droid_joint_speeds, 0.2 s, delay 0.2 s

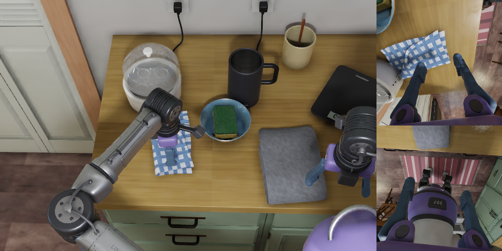R joints 117 5 -82 88 -63 100 -92, 374 46 302, 0 0 -100, 0 -100 0, 100. L joints 94 70 -92 94 91 -92 -49, 481 457 100, 0 0 -100, -95 -30 0, 61. Torso joints 270. Camera -104 201 1228, 50 17 -85, 24 -97 -5

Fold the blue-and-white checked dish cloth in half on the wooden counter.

[0.00, 0.00, 0.00, 0.00, 0.00, 0.00, 0.00, 0.00, 0.10, 0.03, -0.28, 0.04, 0.02, 0.18, 0.05, 0.39, 0.001]
